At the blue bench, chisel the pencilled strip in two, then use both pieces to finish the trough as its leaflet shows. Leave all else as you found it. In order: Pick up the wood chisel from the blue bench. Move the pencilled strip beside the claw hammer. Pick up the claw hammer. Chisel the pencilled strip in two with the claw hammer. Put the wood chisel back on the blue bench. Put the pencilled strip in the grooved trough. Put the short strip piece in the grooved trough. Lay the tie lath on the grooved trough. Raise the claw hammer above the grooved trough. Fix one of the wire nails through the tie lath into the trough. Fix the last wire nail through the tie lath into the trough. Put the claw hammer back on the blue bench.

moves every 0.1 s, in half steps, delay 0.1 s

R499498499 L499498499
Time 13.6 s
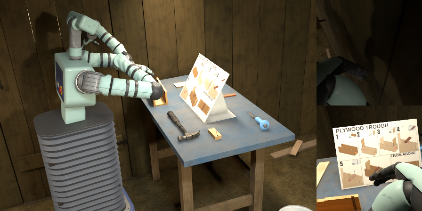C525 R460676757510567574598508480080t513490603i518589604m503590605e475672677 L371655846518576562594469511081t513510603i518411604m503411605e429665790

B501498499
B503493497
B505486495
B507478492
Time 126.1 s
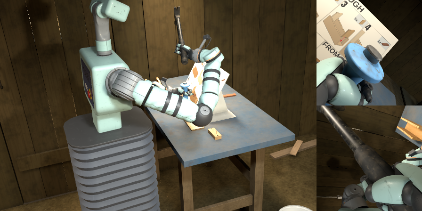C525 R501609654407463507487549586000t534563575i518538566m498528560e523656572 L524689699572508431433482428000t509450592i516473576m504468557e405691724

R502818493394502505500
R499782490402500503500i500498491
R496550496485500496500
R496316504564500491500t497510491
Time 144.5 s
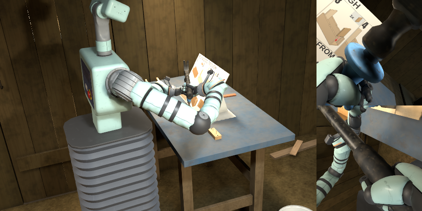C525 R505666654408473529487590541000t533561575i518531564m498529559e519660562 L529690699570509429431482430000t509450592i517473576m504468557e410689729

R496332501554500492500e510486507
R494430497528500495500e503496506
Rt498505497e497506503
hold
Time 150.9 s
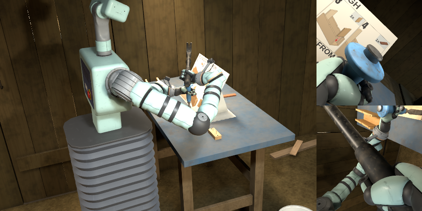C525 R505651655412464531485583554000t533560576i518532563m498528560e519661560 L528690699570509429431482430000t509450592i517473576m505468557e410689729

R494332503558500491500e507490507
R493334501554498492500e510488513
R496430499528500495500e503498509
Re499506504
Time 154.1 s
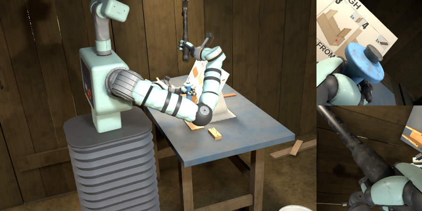C525 R504606654409459509489544589000t533560576i518531563m498529559e523656572 L528690700570509429431482430000t509450592i517473576m505468557e410689729

R499818493392500507500e474522433
R499782490402500503500e488508476
R496550496483500494500e499496496
R493312504565500490500e508490511
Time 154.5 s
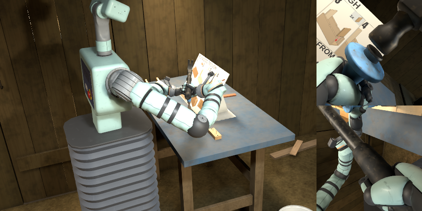C525 R505665654412468535484589542000t532560576i518531563m498529559e518662560 L529690699570509429431482430000t509450592i517473576m505468557e410689729

R494228506592500491500e519486540
R496240501593500493500e523486567
R496308499574498495500e517488570
R499398499542500498500e506494544
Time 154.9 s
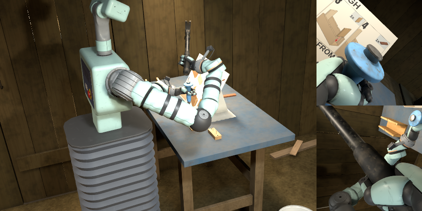C525 R504618655410460516489557581000t533560576i518532563m498529559e522658567 L528690699570509429431482430000t509450592i517473576m505468557e410689729

R501576499480502503500e485520473
R501744496421502504500e471532422
R500818492394500505500e476522432
R499782490404500501500e490508476
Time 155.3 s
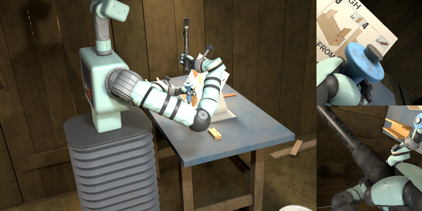C525 R505632655411461522488568573000t533560576i518531563m498528559e519660564 L528690700570509429431482430000t509450592i517473576m505468557e410689729

R496550496483500494500e499498496
R493314504564500491500e508490511
R494228506592498491500e519484540
R496242501595500492500e522486568
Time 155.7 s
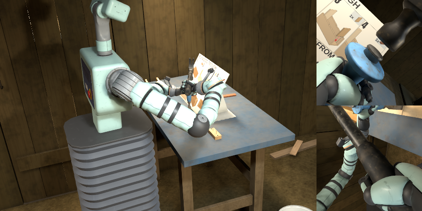C525 R505647655411464529486580558000t534560576i519532563m499528561e519661561 L529690699570509429431482430000t509450592i517473576m505468557e410689729

R496310499574500495500e516488568
R499398499541500499500e508494543
R501576499479500504500e486520474
R500744497421502504500e471532422
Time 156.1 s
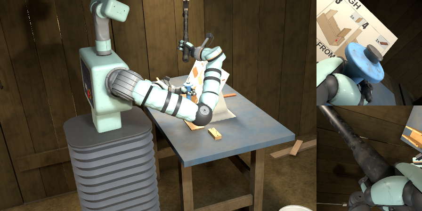C525 R504607655409459509489544589000t533560576i518531563m498529559e523656572 L528690700570508429431482430000t509450592i517473576m505468557e410689729

R499816490392502504500e474522433
R497780489404500501500e489508474
R496550496485498496500e501496496
R494314506564500491500e510490513
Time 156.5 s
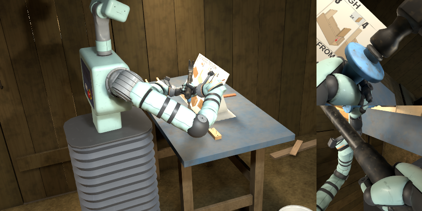C525 R505665654412468535484590542000t532559576i518531563m498529559e518662560 L529690699570509429431482430000t509450592i517473576m504468557e410689729

R494228506592500491500e518486541
R496240501595500492500e520484567
R496310499574498495500e517488570
R499398499544500499500e508496545
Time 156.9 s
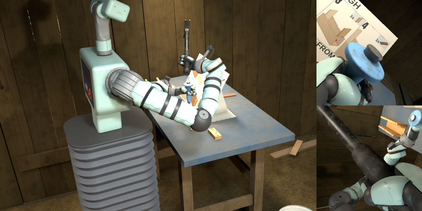C525 R504619655410460516489557581000t533560576i518531563m498529559e521658567 L528690700570509429431482430000t509450592i517473576m504468557e410689729

R501578499480502503500e486522472
R501744496421502504500e471530422
R500818492391500505500e474522433
R497782489401500501500e489508477
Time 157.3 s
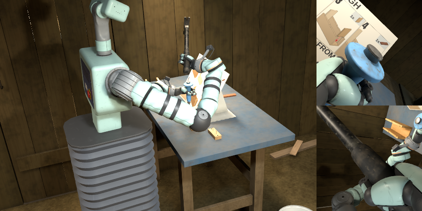C525 R505632655411460522488567573000t533560576i518531563m498529560e519660564 L528690700570509429431482430000t509450592i517473576m505468557e410689729

R496550496483500494500e500498494
R494330503561500491500e508490509
R493334501557498492500e510490513
R494430497528500495500e503498509
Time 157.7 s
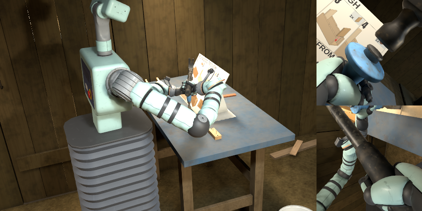C525 R505649655411464529486581557000t534560576i519532563m499528561e518661560 L529690699570509429431482430000t509450592i517473576m505468557e410689729

R497488497510500499500e499506504
Re499502504
hold
L499500499
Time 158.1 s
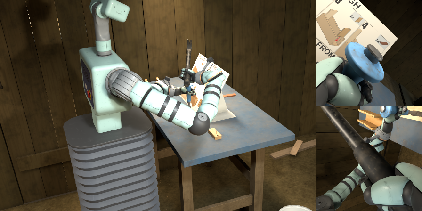C525 R505641654411463526487576564000t533560576i518531563m498529560e519660561 L529690699570509429431482430000t509450592i517473576m504468557e410689729

L496492499
L497484500
L507484502
L517490503497500500500
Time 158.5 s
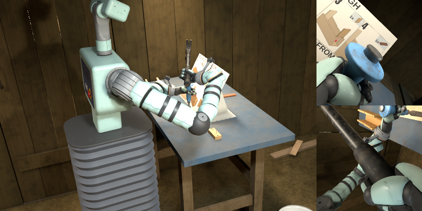C525 R505641655411463526487576564000t533560576i518531563m498528560e519660561 L529689700570508429431482430000t509450592i517473576m504468557e410688729

L520496503
L516500502499500501500
L507500499
hold
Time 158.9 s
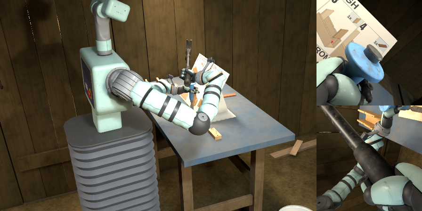C525 R505641654411463526487576564000t533560576i518531563m498528560e519660561 L533688701570507429431480430000t509450592i517473576m504468557e414688730

L497496500
hold
R500496500507500496500
R516496502510498490500 L497500497501498499500
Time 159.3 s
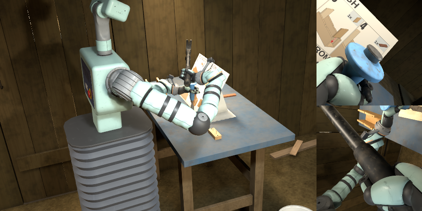C525 R505641654411463526487576564000t533560576i518531563m498528560e519660561 L533688701570507429431480430000t509450592i517473576m504468557e415688730

R528496506513496487500 L497504497504498499500
R520496503510496490500 L497506500
L497506500
R496494499 L496504499
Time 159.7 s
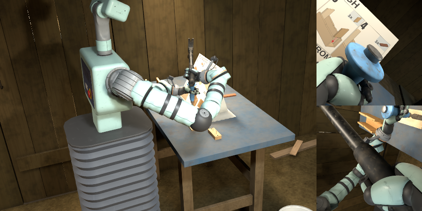C525 R510641655409466523489575565000t533560576i518531563m498528560e521657564 L533690701571508430432482429000t509450592i517473576m504468557e414689729

hold
hold
hold
hold
